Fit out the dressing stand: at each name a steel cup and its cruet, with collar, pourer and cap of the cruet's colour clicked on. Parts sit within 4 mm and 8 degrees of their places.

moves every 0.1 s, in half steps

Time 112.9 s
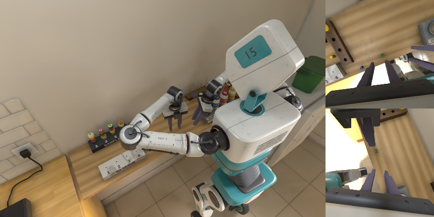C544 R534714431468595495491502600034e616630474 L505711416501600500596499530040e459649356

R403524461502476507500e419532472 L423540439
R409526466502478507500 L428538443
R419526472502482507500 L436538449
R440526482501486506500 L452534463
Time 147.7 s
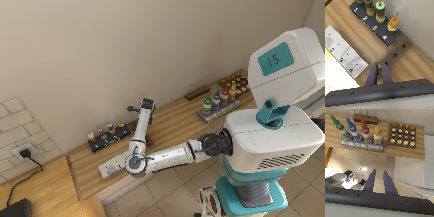C544 R648682448481593532585500552027e728642403 L457721416474597503511500599014e464670342

L589466548500532500500
L589466546501532498500
L589464546501532498500
L590464549501532498500
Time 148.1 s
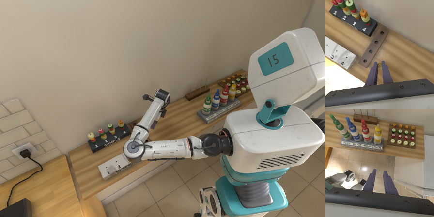C544 R648682448481593532585500552027e728642403 L477713427475596509535501594014e462661354

L590466549501532498500
L589464546501532498500e512438567
L589464546501532498500e517438567
L589464546501532498500e522446569
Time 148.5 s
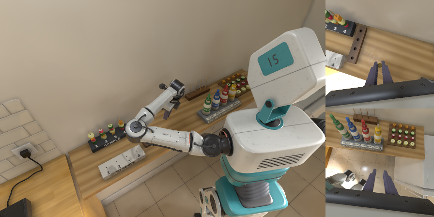C544 R648682448481593532585500552027e728642403 L497704437478596515557500582014e465647370

L589466546499532497500e529448569
L589464548501532498500e536448568
L589462548503532499500e541452566
L589464546501532498500e544456563
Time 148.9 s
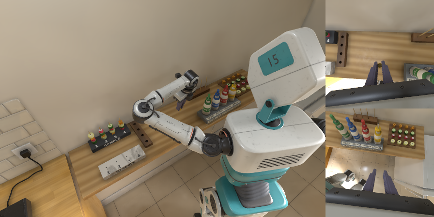C544 R648682448481593532585500552027e728642403 L517697448482597519575501566014e473636385

L589464546501532498500
L589464546500532500500
L589466546500530500500
L589466546501530498500
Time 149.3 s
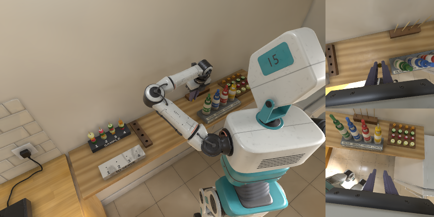C544 R648682448481593532585500552027e728642403 L538689458488597522589501546014e485628400

L591466547503532499500e559474547
L592468545503532499500e564476545
L591474547503534499500e566486545
L593484547501534498500e567496548
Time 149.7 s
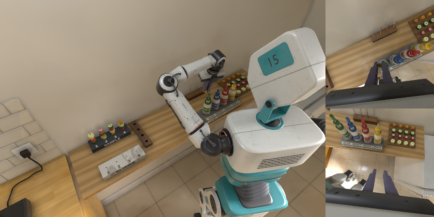C544 R648682448481593532585500552027e728642403 L558682468494597525598500522014e499623411

L595488548501532498500e572498546
L596490546502532501500
L596490546502534501500
L595490548503534499500
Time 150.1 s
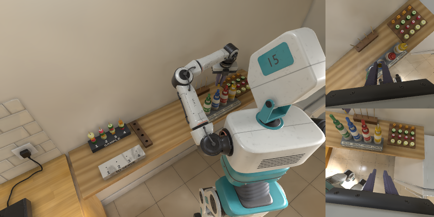C544 R648682448481593532585500552027e728642403 L580679479500597525600501496014e517624421

L595490548503534499500
L595490548503534499500
L589496546503530499500
L577506539503526499500
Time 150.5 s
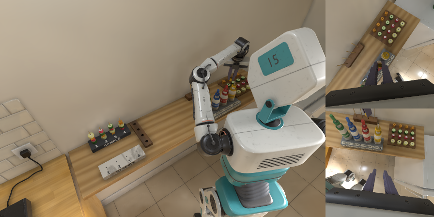C544 R648682448481593532585500552027e728642403 L601678489507597524596500471014e538628427

L557516529503520499500
L531524519503512499500
L512522509
hold
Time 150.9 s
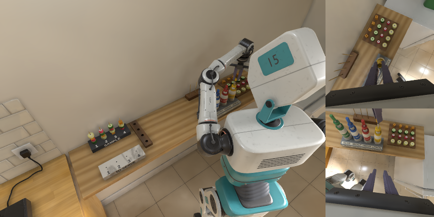C544 R648682448481593532585500552027e728642403 L610682493510597524592500461014e547632429

L498502499500500500500
L498500499
hold
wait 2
L502504501
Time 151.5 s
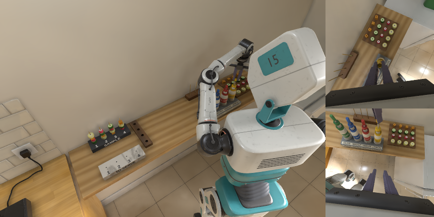C544 R648682448481593532585500552027e728642402 L609682493510597524592500461014e547632429

L501510503
L501518503
L500522500
L500524500
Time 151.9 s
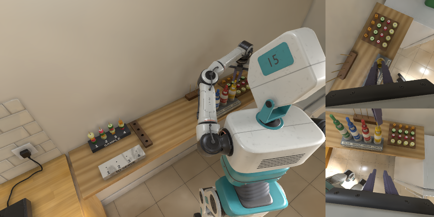C544 R648682448481593532585500552027e728642402 L610686494510597524592500461014e546633429

L500524500
L498524499497500501500
L498522499
L498526499497500503500
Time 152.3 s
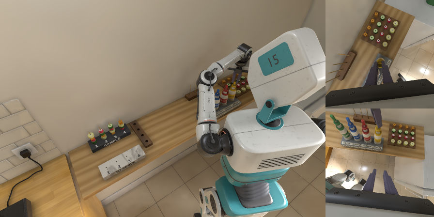C544 R648682448481593532585500552027e728642402 L610689494510597524592500461014e546635430

L498532499495500502500
L500532500
L498530499
L500516500497502501500
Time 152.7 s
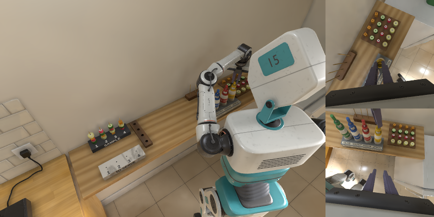C544 R648682448481593532585500552027e728642402 L609689494510597524592500461014e546635430

L500500500499500502500
L500490500
L501482498500500500500
L503484499
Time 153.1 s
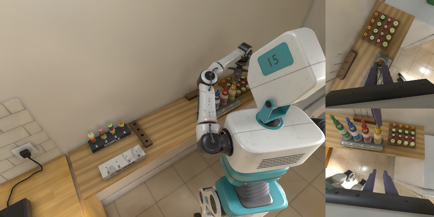C544 R648682448481593532585500552027e728642403 L609688494510597523592500461014e546634430

hold
hold
hold
hold
hold
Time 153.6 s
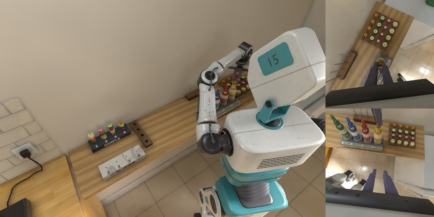C544 R648682448481593532585500552027e728642403 L610687494510597524592500461014e546634430

L498504499
L496510499
L498512499
L500510500
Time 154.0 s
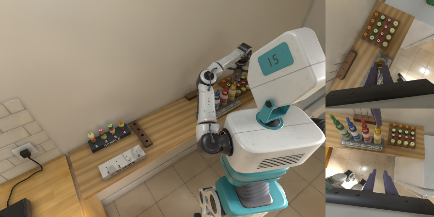C544 R648682448481593532585500552027e728642402 L609689494510597524592500461014e545635430

hold
L498502499
hold
L500502500
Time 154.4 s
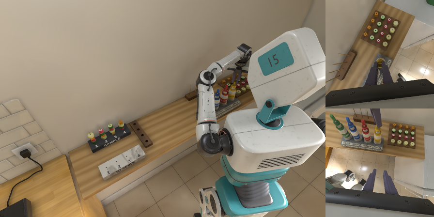C544 R648682448481593532585500552027e728642402 L609689494510597524592500461014e545635430

L500504500500500500512
hold
hold
hold
L500494500
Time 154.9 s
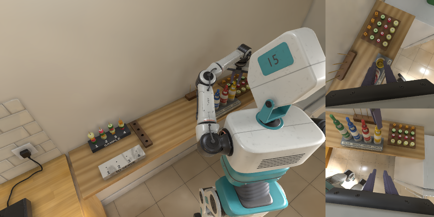C544 R648682448481593532585500552027e728642402 L609690494510597524592500461026e545635430

L498472499
L488450497
L455442493e468466488
L424442491e438464484
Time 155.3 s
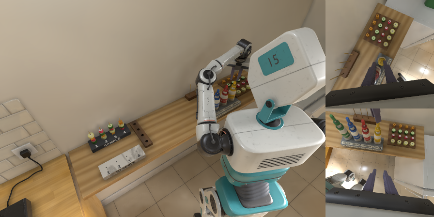C544 R648682448481593532585500552027e728642402 L605681493510597524592500461026e542630428

L409450490
L416458489
L437468490
L459478495
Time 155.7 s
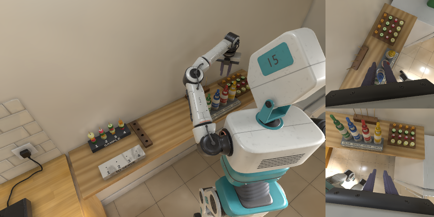C544 R648682448481593532585500552027e728642402 L587671491511596524592499461026e527626425

L480490496
hold
hold
L499500502
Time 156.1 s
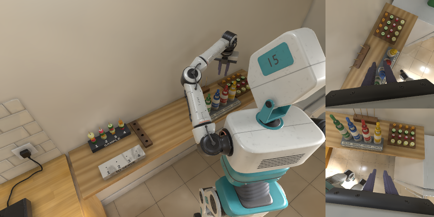C544 R648682448481593532585500552027e728642403 L585669490510597524592500461026e525625424

hold
hold
hold
hold
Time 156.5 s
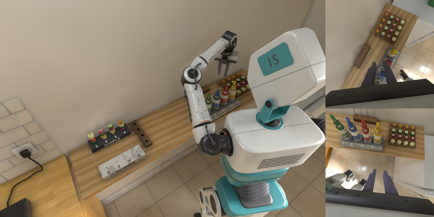C544 R648682448481593532585500552027e728642403 L584669490510597524592500461026e526625424

hold
hold
hold
hold
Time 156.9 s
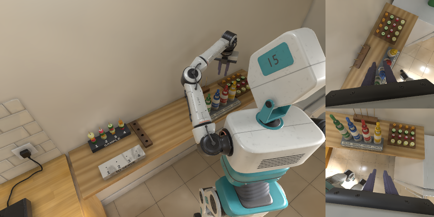C544 R648682448481593532585500552027e728642403 L584669490510597524592500461026e526625424

done
